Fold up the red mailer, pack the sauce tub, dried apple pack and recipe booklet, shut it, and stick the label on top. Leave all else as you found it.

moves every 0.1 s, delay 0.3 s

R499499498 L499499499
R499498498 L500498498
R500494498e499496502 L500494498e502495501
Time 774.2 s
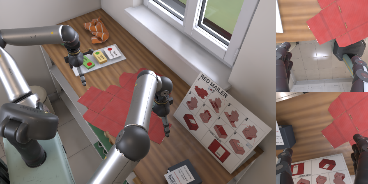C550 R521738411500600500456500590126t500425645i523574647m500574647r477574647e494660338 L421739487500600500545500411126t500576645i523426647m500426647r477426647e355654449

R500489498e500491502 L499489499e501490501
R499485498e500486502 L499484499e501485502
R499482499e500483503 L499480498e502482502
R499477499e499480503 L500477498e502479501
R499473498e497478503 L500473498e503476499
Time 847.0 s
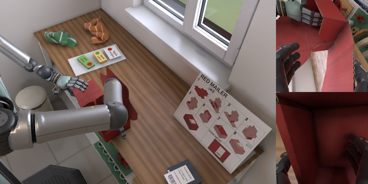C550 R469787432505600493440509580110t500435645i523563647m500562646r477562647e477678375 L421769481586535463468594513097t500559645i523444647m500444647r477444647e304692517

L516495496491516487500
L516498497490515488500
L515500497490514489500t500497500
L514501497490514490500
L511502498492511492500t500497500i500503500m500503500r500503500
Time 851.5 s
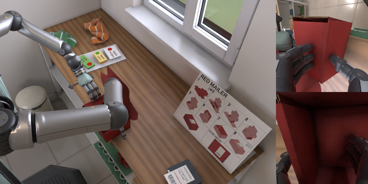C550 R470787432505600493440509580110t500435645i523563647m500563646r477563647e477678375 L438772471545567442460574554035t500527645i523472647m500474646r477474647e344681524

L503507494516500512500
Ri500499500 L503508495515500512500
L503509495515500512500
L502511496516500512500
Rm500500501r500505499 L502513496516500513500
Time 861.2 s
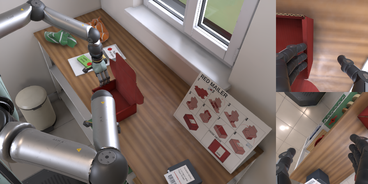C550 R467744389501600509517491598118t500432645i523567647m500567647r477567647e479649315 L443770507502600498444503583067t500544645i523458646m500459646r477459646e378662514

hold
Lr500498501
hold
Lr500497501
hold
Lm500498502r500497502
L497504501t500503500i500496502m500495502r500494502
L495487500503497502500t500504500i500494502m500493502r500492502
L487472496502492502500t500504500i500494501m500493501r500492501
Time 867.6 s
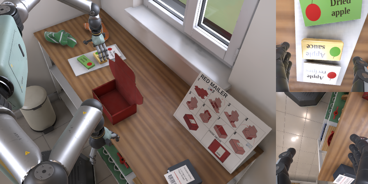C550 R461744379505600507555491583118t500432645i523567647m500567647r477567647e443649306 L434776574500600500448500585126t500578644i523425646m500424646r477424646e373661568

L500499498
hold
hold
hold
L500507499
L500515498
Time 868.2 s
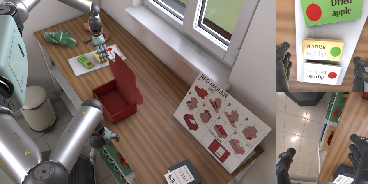C550 R461744379504600507555491583118t500432645i523567647m500567647r477567647e443649306 L434776574500600500448500585126t500578644i523425646m500424646r477424646e374661568

L499518498500499500500
L499516499
L499515499
L499513500
L499507499
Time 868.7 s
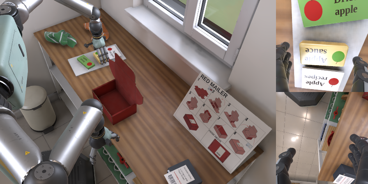C550 R461744379504600507555491583118t500432645i523567647m500567647r477567647e443649306 L434784574500600500447500585126t500578644i523425646m500424646r477424646e377664567

hold
hold
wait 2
L499499500
hold
hold
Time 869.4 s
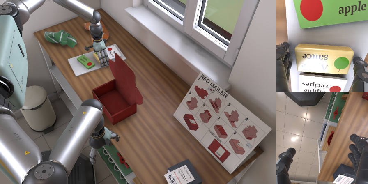C550 R461744379504600507555491583118t500432645i523567647m500567647r477567647e443649306 L434787574500600500447500585126t500578644i523425646m500424646r477424646e379665567

hold
L499488500
L499477500
L499472499
L499475499
L500484499
hold
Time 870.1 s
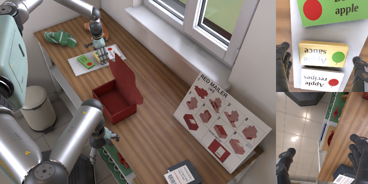C550 R461744379504600507555491583118t500432645i523567647m500567647r477567647e443649306 L434780574500600500447500585126t500578644i523425646m500424646r477424646e375662568

hold
hold
hold
L498501500
L498503500
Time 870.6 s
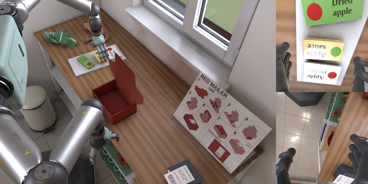C550 R462744379504600507555491583118t500432645i523567647m500567647r477567647e443649306 L434776574500600500447500585126t500578644i523425646m500424646r477424646e374661568

L498503500
hold
hold
hold
L501506498
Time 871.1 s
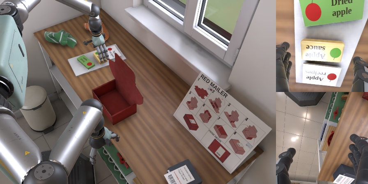C550 R461744379504600507555491583118t500432645i523567647m500567647r477567647e443649306 L434777574500600500447500585126t500578644i523425646m500424646r477424646e374662568

L502513497
L501515498e512504497
L499515499e510503497
L499513499
L498512499
L499507499
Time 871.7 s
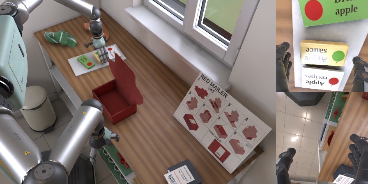C550 R461744379504600507555491583118t500432645i523567647m500567647r477567647e443649306 L434783574500600500447500585126t500578644i523425646m500424646r477424646e378663567

hold
hold
L500488500
L500477500
L499473499
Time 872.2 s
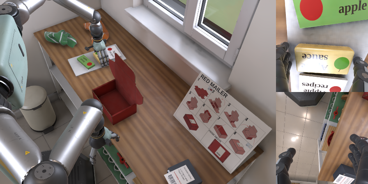C550 R461744379505600507555491583118t500432645i523567647m500567647r477567647e443649306 L434788574500600500447500585126t500578644i523424646m500424646r477424646e379665566

L498476499
L499484499
hold
hold
hold
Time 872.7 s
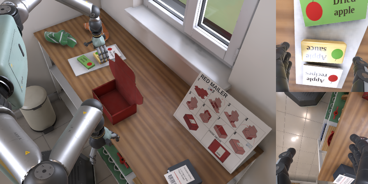C550 R461744379505600507555491583118t500432645i523567647m500567647r477567647e443649306 L434777574500600500447500585126t500578644i523424646m500424646r477424646e374661568

L495501507
L491503512
L493503509
hold
hold
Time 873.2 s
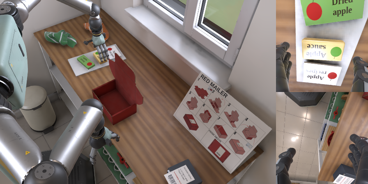C550 R462744379504600507555491583118t500432645i523567647m500567647r477567647e443649306 L433777576500600500447500585126t500578644i523424646m500424646r477424646e373661568

hold
L498506500
L498513500
L498515500
L499514499
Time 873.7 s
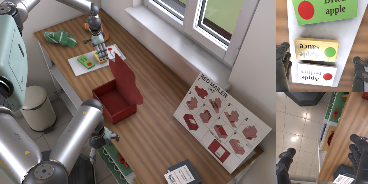C550 R461744379504600507555491583118t500432645i523567647m500567647r477567647e443649306 L432778578500600500447500585126t500578644i523424646m500424646r477424646e373662568

L499514500
L499513499
L499508499
hold
hold
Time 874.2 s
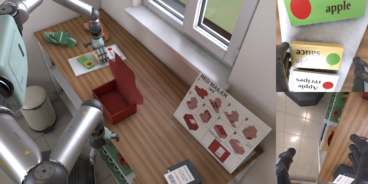C550 R461744379504600507555491583118t500432645i523567647m500567647r477567647e443649306 L432787578500600500447500585126t500578644i523424646m500424646r477424646e377665567

hold
Lt500499500
Lt500496501i500501501m500504501r500504501
Lt500493501i500505501m500507501r500507501
L498501500t500490501i500509501m500510501r500511501
L498501500t500489502i500511501m500511501r500511501
Lt500487501i500512500m500512500r500512500
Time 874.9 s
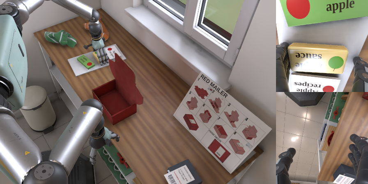C550 R461744379504600508555491583118t500432645i523567647m500567647r477567647e443649306 L432788578500600500447500585126t500577644i523425646m500426646r477426646e377666567

Lt500487501i500511500m500506500r500506500
L498502500500499500500i500506500m500506500r500506500
L498503500t500495502i500502501m500502501r500502501
L498503500500500500500t500498502i500504501m500505501r500505501
Lt500494502i500506501m500507501r500507501
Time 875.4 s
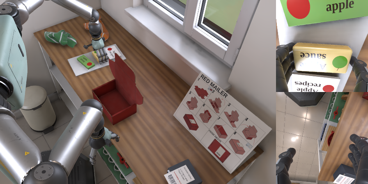C550 R461744379505600508555491583118t500432645i523567647m500567647r477567647e443649306 L432787578500600500447500585110t500566644i523438646m500437646r477438646e377666567

Lt500492502i500507501m500507501r500507501
Li500505501
Lt500490502i500507501m500507501r500507501
L498501500
L498486500
L498468500e489485504
L500456499e485481504
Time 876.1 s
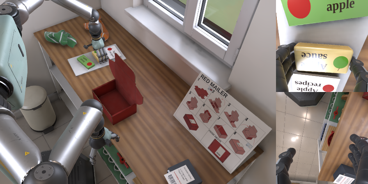C550 R461744379505600508555491583118t500432645i523567647m500567647r477567647e443649306 L432787578500600500446500584107t500565645i523440646m500440646r477440646e377666567

L499454495
L499459484
L499466473
L500478463
L499489454
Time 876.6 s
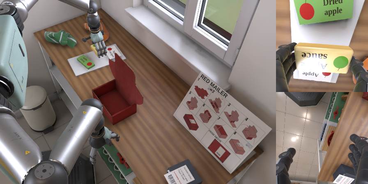C550 R461744379505600507555491583118t500432645i523567647m500567647r477567647e443649306 L432769577501600500446500584106t500565645i523441646m500441646r477441646e367658569

L499495449
L499497449500499500500
L499497449e519497498
L498497449e522495498
L499497449
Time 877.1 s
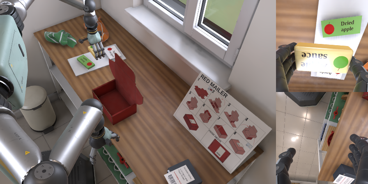C550 R461744379504600507555491583118t500432645i523567647m500567647r477567647e443649306 L432761554500600501446500584106t500565645i523441646m500441646r477441646e368657569

L499497449
L501497449499499501500
L504497450
L510498451
L516498453e548499479
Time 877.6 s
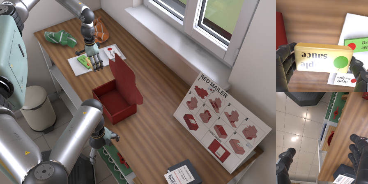C550 R461744379504600507555491583118t500432645i523567647m500567647r477567647e443649306 L432760526500600501445500584106t500565645i523441646m500441646r477441646e382657566

L522499456e549498474
L528499458500499500500
L530500460
L531500462
L531500464
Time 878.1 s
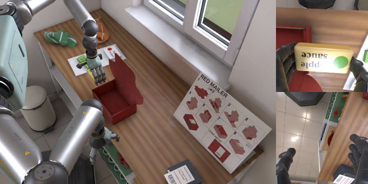C550 R461744379505600507555491583118t500432645i523567647m500567647r477567647e443649306 L441760500499600501445499583106t500565645i523441646m500441646r477441646e408657553

L530502467
L528505470e527504468
L525506475e522503471
L514503487
L504500496499500499500
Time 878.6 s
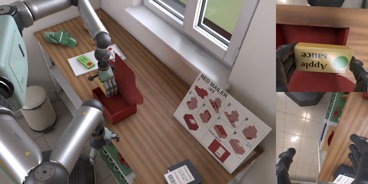C550 R461744379504600507555491583118t500432645i523567647m500567647r477567647e443649306 L458761480499600501444499583106t500565645i523441646m500441646r477441646e427659535

hold
hold
hold
hold
hold
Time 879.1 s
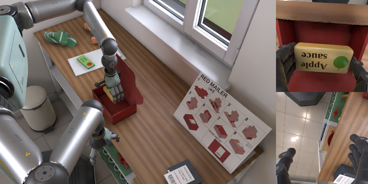C550 R461744379505600508555491583118t500432645i523567647m500567647r477567647e443649306 L464763475500600500444500583106t500565645i523441646m500441646r477441646e430660531

L498500501
hold
hold
hold
hold
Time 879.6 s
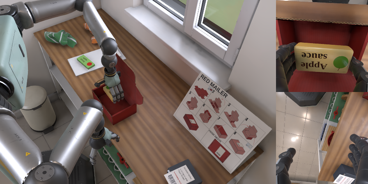C550 R462744379504600508555491583118t500432645i523567647m500567647r477567647e443649306 L464763475500600500444500583106t500565645i523441646m500441646r477441646e429660532

L504512504500499500500
L507526506
L504533504500499500500
L501535501
L499536501e503520490
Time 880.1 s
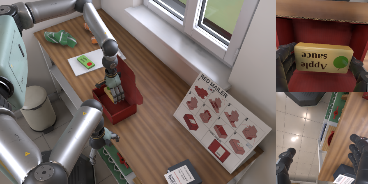C550 R461744379505600508555491583118t500432645i523567647m500567647r477567647e443649306 L466769477500600500443500582106t500565645i523441646m500441646r477441646e430664531

L499532500
L499523500
L498515500t500493501i500505501m500505501r500505501
L499506500t500498500i500502500m500502500r500502500
Lt500501500i500499500m500499500r500499500
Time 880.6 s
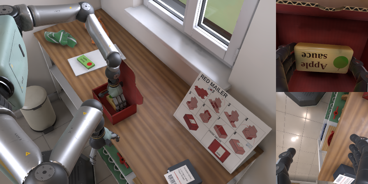C550 R462744379504600508555491583118t500432645i523567647m500567647r477567647e443649306 L466787477500600500443499582106t500565645i523441646m500441646r477441646e431674527

L499499501
Li500499500m500499500r500499500
Lt500501500i500499500m500499500r500499500
L499498500t500503500i500497500m500497500r500497500
Lt500506500i500492500m500492500r500492500
Lt500508500i500491500m500491500r500491500
L499499501i500493500m500493500r500493500
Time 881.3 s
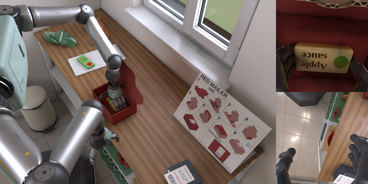C550 R462744379504600508555491583118t500432645i523567647m500567647r477567647e443649306 L466789477500600500443500582112t500568645i523438646m500438646r477438646e430675526

Lt500503500i500495500m500495500r500495500
hold
L499496500
L498477500
L497457500
L496448500500499500500t500499500e499470510
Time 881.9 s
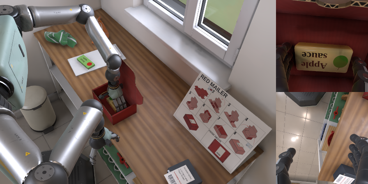C550 R461744379504600508555491583118t500432645i523567647m500567647r477567647e443649306 L466788477500600500443500582126t500576645i523427646m500427646r477427646e430675526

L493450502500497501500t500498500i500503500m500503500r500503500e498471509
L484457514500491501500t500494500i500506500m500506500r500506500e489476519
L472469526500484500500t500492500i500509500m500509500r500509500
L464484535500479500500t500490500i500510500m500510500r500510500
L460495539500476500500t500490500i500510500m500510500r500510500
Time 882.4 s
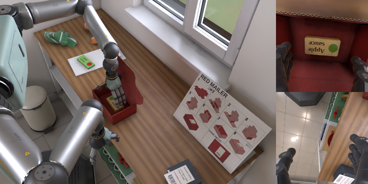C550 R461744379504600508555491583118t500432645i523567647m500567647r477567647e443648306 L464765477500600500440500580126t500574645i523429646m500429647r477429646e427660535

L460500539500475500500t500491500i500510500m500510500r500510500
L460500539500474501500t500493500i500511500m500510500r500511500
L461501540500474501500t500494500i500505500m500505500r500505500e454497530
L464502542500475501500t500493499i500505500m500505500r500505500e450499527
L469503544500475500500t500492499m500504500e448500523
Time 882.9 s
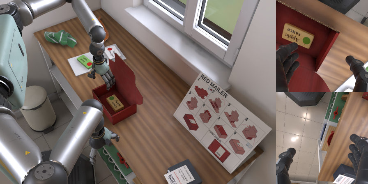C550 R461744379504600508555491583118t500432645i523567647m500567647r477567647e443648306 L444759497500600500412501548098t500560645i523444647m500444647r477444647e405660555

L473504547500475500500t500501500i500503500m500503500r500503500e448500518
L477506549500475500500t500503500
L480507550501474500500t500499500m500501500
L480508550501474500500t500499500
L481507550500475500500t500494500i500503500m500503500r500503500
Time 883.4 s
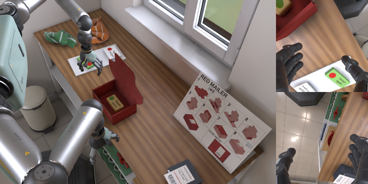C550 R461744379504600508555491583118t500432645i523567647m500567647r477567647e443649306 L427761521500600499400500501085t500554645i523451647m500451647r477451646e375659568

L481507551500475500500t500497500i500501500m500501500r500501500
L481508550500476500500t500497500i500501500m500501500r500501500
L482512548500477500500i500499500m500499500r500499500
L484516542501480500500
L490524526501487500500
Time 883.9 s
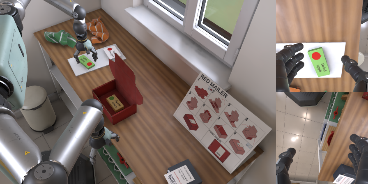C550 R461744379505600508555491583118t500432645i523567647m500567647r477567647e443649306 L416766550500600499412500453081t500551645i523453646m500453646r477453646e353659570

L496529510500494500500
L499519501500498500500
L499505498
L499499498
hold
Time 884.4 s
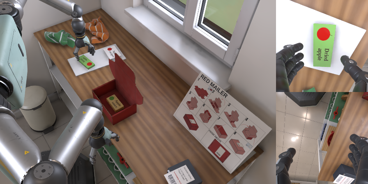C550 R461744379504600507555491583118t500432645i523567647m500567647r477567647e443649306 L410778566500600499427499432081t500551645i523452647m500452647r477452646e352661569

hold
hold
L501499499
L501499498
hold
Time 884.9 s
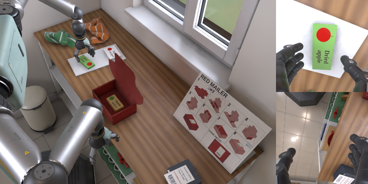C550 R461744379505600507555491583118t500432645i523567647m500567647r477567647e443649306 L410779565500600499427500432081t500551645i523452647m500452647r477452646e352661569

hold
hold
L499508498501499500500
L499517497
L500520498
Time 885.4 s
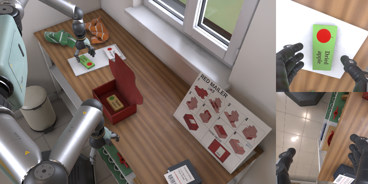C550 R461744379505600507555491583118t500432645i523567647m500567647r477567647e443649306 L411779565500600499427500432081t500551645i523452647m500452647r477452646e352661569

L500517498
L499510499
L499502499
hold
hold
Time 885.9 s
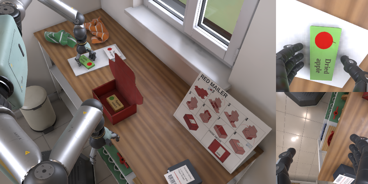C550 R462744379504600507555491583118t500432645i523567647m500567647r477567647e443649306 L411787565500600500428500431081t500551645i523452646m500452646r477452646e357664569

L499501499t500498500i500502500m500502500r500502500
Lt500494500i500506500m500506500r500506500
Lt500491500i500509500m500509500r500509500
Lt500489500i500511500m500511500r500511500
Lt500491500i500512500m500512500r500512500
L499501500t500492500i500510500m500511500r500511500
L499502500t500491500i500505500m500505500r500505500
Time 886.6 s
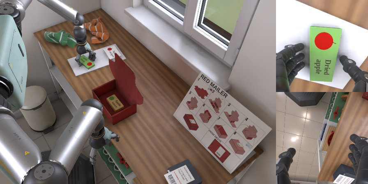C550 R461744379505600508555491583118t500432645i523567647m500567647r477567647e443649306 L411787564500600501428501431070t500546645i523457646m500457646r477457646e357664569

Lt500495500i500504500m500504500r500504500
Lt500499499i500501500m500501500r500501500
Lt500496499i500502500m500502500r500502500
Lt500493499i500504500m500504500r500504500
Lt500491499
L498499499t500491499i500505500m500505500r500505500
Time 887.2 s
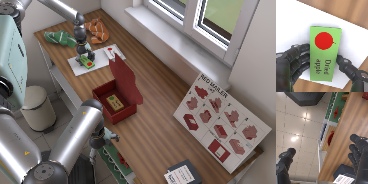C550 R461744379505600508555491583118t500432645i523567647m500567647r477567647e443649306 L411787564500600501428501431053t500538645i523467646m500467646r477467646e357664569

L498483499t500491499
L499465500i500506499m500506499r500506499
L500456498500503500500t500491499i500505499
L501456493500507500500
L505461483500512500500
L510469472500515500500
